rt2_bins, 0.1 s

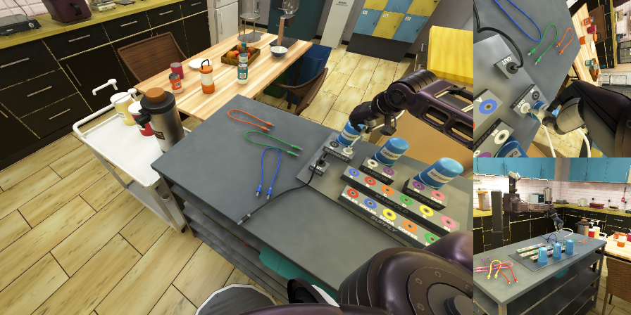R 406 -548 183, -8 -55 -83, 89 33 -31, 2, tips 12 29 104, 14 49 105, 6 38 53, -9 35 47, -18 35 43. Base. Head -20 50. Camera 123 -30 576, 61 -22 -76, -34 -94 0

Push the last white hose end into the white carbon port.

0 122 119 127 118 119 123 255 128 128 128 128 128 128 128 128 128 128 128 128 128 128 128 128 128 128 128 128
